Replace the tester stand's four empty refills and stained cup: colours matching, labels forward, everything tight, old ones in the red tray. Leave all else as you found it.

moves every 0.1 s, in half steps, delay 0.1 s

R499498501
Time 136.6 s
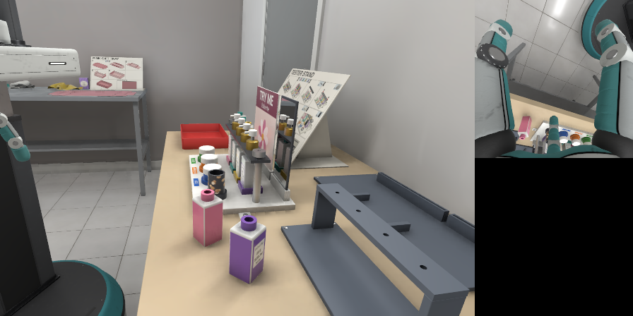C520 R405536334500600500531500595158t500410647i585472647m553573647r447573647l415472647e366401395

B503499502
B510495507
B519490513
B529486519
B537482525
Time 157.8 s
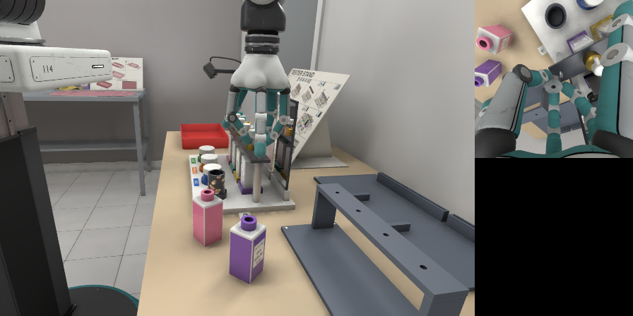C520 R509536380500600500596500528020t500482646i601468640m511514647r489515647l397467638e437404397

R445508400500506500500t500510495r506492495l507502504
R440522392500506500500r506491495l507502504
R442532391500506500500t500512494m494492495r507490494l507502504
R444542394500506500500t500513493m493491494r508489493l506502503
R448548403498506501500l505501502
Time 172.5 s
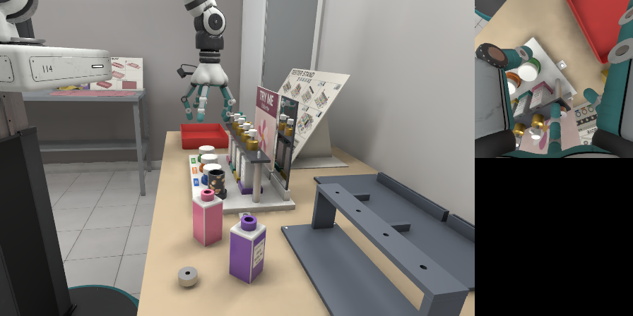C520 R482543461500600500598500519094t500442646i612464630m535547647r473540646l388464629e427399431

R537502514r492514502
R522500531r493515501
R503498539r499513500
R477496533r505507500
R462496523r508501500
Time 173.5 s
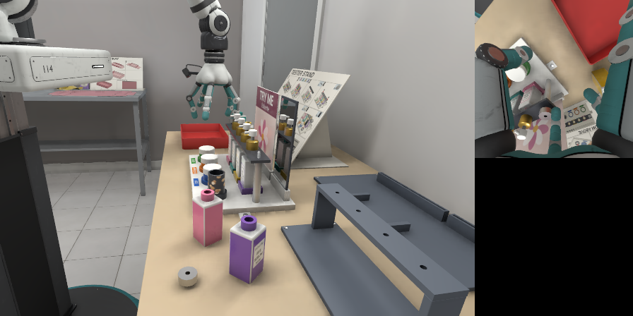C520 R483543468500600500598500519102t500442646i612464630m535547647r468552647l388464629e428401435

R477498492r497498500
R466496484
R482498471r497500500
R506498462
R528498464
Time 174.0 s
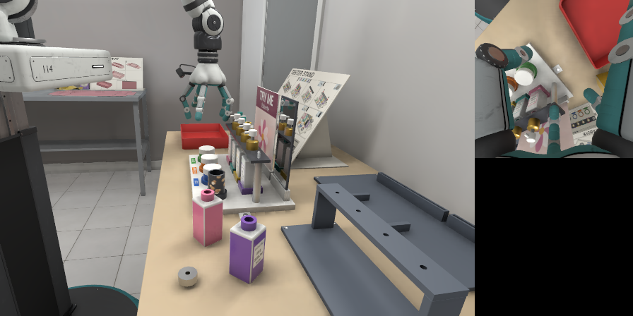C520 R479543465500600500598500519100t500442646i612464630m535547647r467547646l388464629e426399433

R539498476
R542500497r496508501
R535500517r497511501
R519498531r501512501
R502498536r506510500
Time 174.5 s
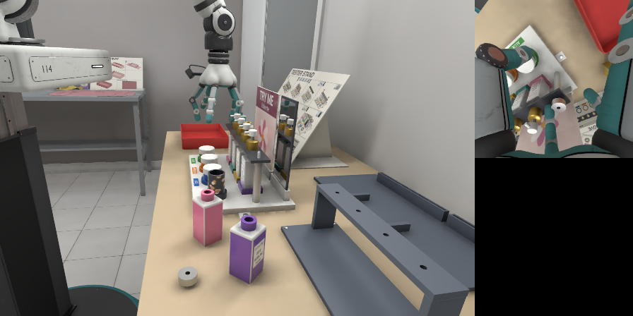C520 R488543461500600500598500518100t500442646i612464630m535547647r459542646l388464629e430402432

R476498531r508504500
R458498523r508499500
R450496505r506496500
R457498487r505494500
R481498469r503495500
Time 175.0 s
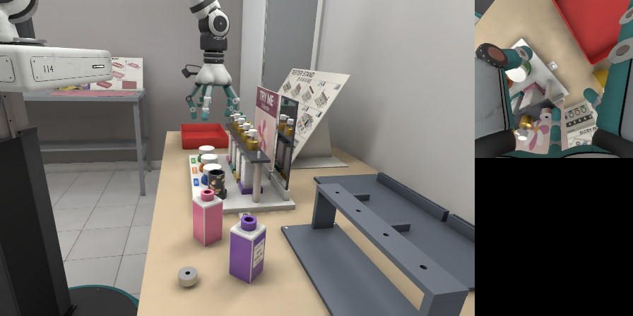C520 R482543468500600500598500519103t500442646i612464630m535547647r468554646l388464629e427401434

R508498461r498495500
R529498466r497498500
R539500476r493503501
R541502496r492508501
R536500516r494512501
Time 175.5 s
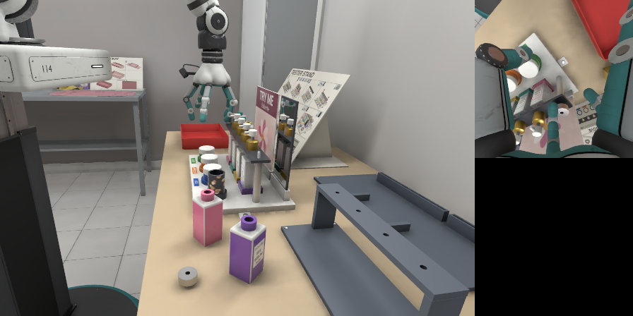C520 R483543460500600500598500518094t500442646i612464630m535547647r470538645l388464629e428400431

R520498532r497509500
R502498533r502504500
R501494522r504501500
R506490510r505499500
R504480503r504497500
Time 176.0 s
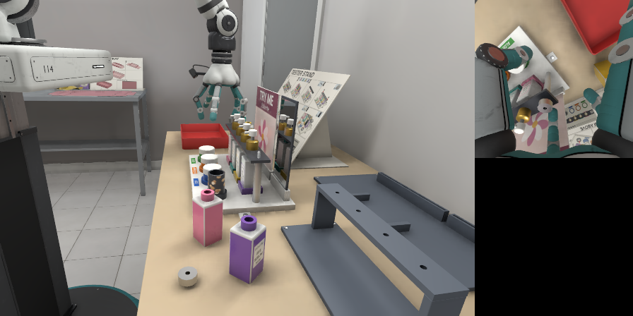C520 R489543466500600500598500518104t500442646i612464630m535547647r462551646l388464629e431403434

R499474498r502496500
R499480498
Rr501498500
hold
hold
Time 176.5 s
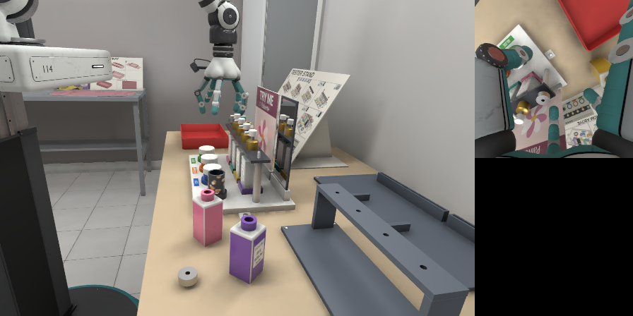C520 R490539467500600500598500518101t500442646i612464630m535547647r465548646l388464629e429401433

R502498492500502500500t500502500i501499499m499499500r501498500
R507498487500504500500t500506500m497496500r503496500
R510498485500504500500t500509500m495493500r505493500
R508498486500504500500t500511500m493491500r506491500
R508498486500504500500t500511500m493490500r507490500
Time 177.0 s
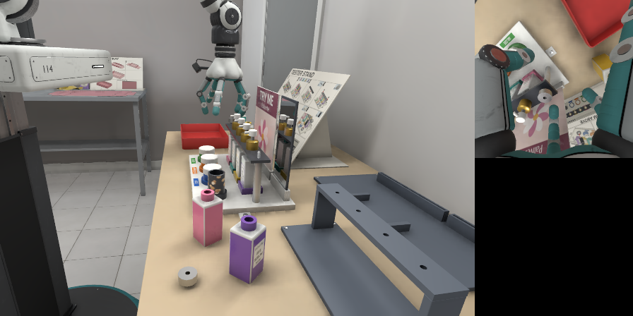C520 R492539465500600500599500516092t500447647i613463629m532544647r468544646l388464629e430402432

R510498485500504500500t500511500m493490500r507490500
R510498485502504499500t500511500m493490500r507490500
R508498486502504499500t500511500m493490500r507491500
R507498484499504498500t500512500m493490500r507491500
R509498484499504498500t500505500m497496500r503496500
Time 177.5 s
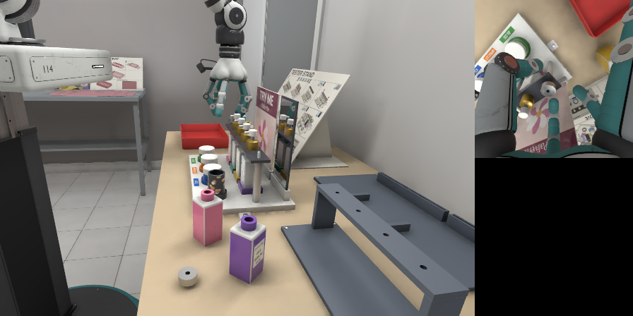C520 R495539461500600501599500512058t500464647i613463629m522530647r478530647l388464629e431402431

R510498485500504500500t500504499i499501501m497496499r503496499l501500501
R509498488500504500500t500501500i500501500r501499500l499500500
R509504488500504500500t500503500m497496500r503496500
R507510487i501500499
R502516492500502500500t500503499i500499500m498498499r502498499l501500501
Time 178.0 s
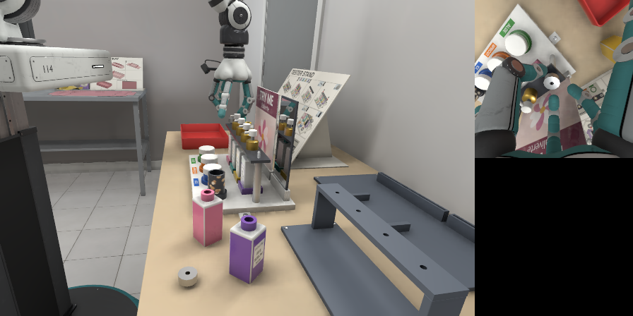C520 R498540458500600500600500509043t500471646i612464630m518523646r482525646l387464629e433403430

R500518496t500508497i496501504m495494497r504494497l504501503
R499512498t500501500i500499500m499499500r501499500l501500500
Rt500504499i499500501m497496499r502496499l502500501
Rt500496502i502499498m502503502r499502502l498499498
hold
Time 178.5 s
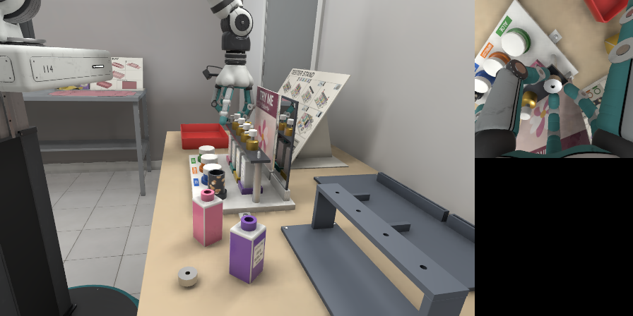C520 R499543457500600500600500508032t500476645i612464630m514519646r485520646l389464630e435405430

Rt500499501m500501501r500501501
Rt500504500m497496500r502497500
Rt500505500m497496500r503496500
Rt500504500m497496500r503496500
Rt500504500m497496500r503496500
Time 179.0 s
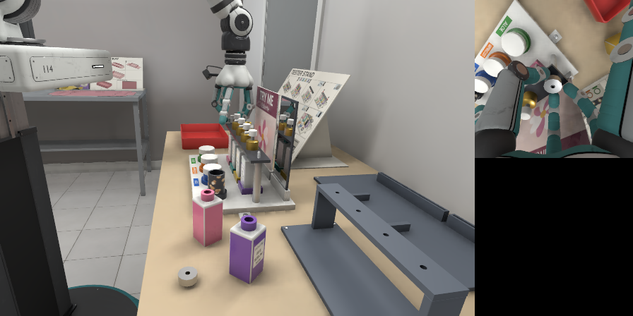C520 R498543457500600500600500508029t500478646i613463629m513518647r486519647l388463629e435405430

Rt500504500m497496500r503496500
Rt500504500m497495500r503496500
Rt500501499m499499499r501499499
Rt500505497i499501501m497496497r503495497l502501502
Rt500510494i496502504m494492494r506492494l504501504
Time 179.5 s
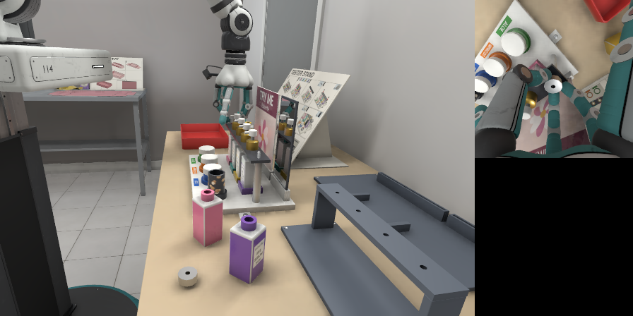C520 R499543457500600500600500508022t500480647i613463629m511515648r489516648l387463629e435405430

R497496499t500513493i493502506m493490494r507490494l506502505
R497480499i494502505l506502505
R495464498i494502505l506502505
R479460503500502500500i494502505l506502505
R458468507500504500500i494502505l506502504
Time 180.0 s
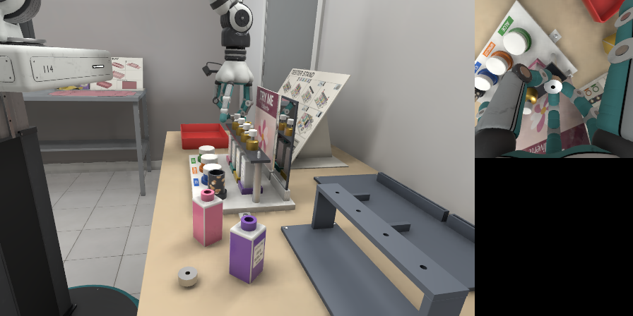C520 R498541457500600500600500508020t500481646i606465635m510514646r489515646l393465634e433403429

R439482509500506500500i494502504l506502504
R422498511500506500500i497501502l506502504
R408516512500506500500l507502504
R400532514500506500500i497501502m493492494l507502504
R404544517
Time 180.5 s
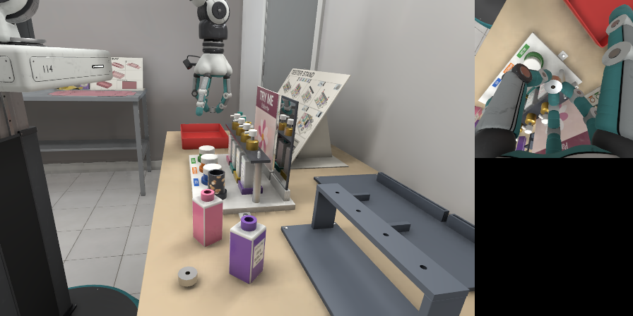C520 R481537460500600500600500503020t500481646i599468640m510514646r489515646l403468641e423397429

R413550521501504502500l505502503
R428554519501504502500
R443558518502504499500
R455562514
R466566509501502502500
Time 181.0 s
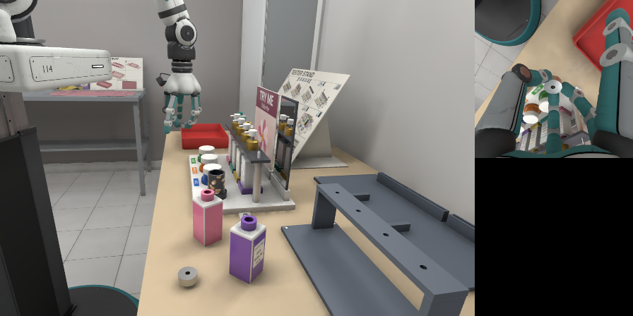C520 R459552466501600500600499499020t500481646i596469642m510514646r489515646l410471645e422399437

R478568505
R488566502
R494554501
R497540499
R499520498
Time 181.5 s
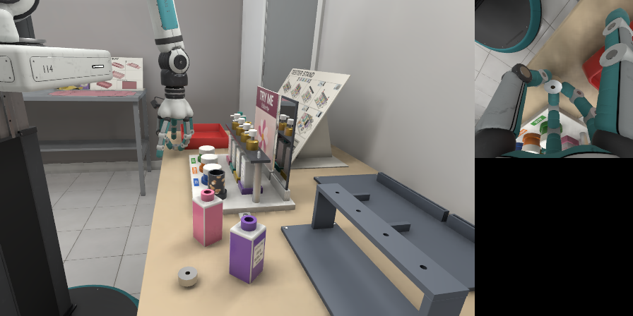C520 R454569467499600499600500498020t500481646i596469642m510514646r489515646l410471645e431410448

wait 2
Rt500509495m495494496r505494496
Rt500503499m498498499r502498499
Rt500499500m500501500r500501500
hold
Rt500499500m500501500r499501500
Rm501501500
Rt500497500m502502500r498503500
Rt500492500i505498496m505507500r495506500l492498496
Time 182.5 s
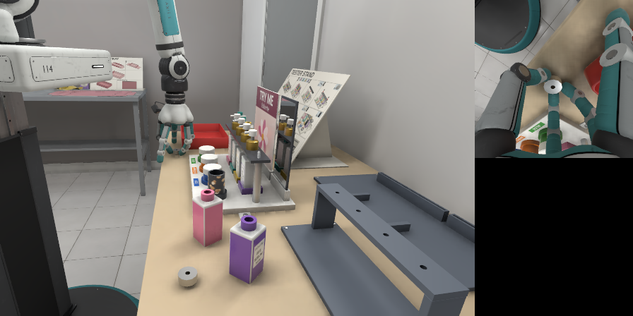C520 R454573467500600500600500498024t500479646i596469642m511515646r488516646l410471645e433412449

Rt500487500i509497494m507509500r493510500l487496492
Rt500483499i513496490m508511500r493510500l487496492
Rt500484499m507509500r494509500l488496492
Rt500492500i508497493l488496491
R498496497t500501501i505498495l491497492
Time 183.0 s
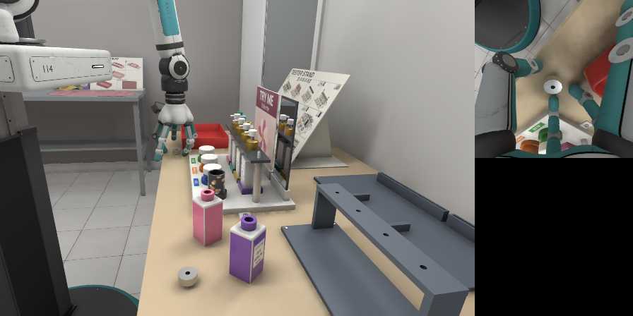C520 R454573467500600500600500498055t500460645i608465634m520527646r480527646l395466636e433412449

R500476496t500505501i504499497
R504450491500496500500l497499497
R519428476500492500500l498499498
R532416459500488500500
R550410445500488500500l496499496
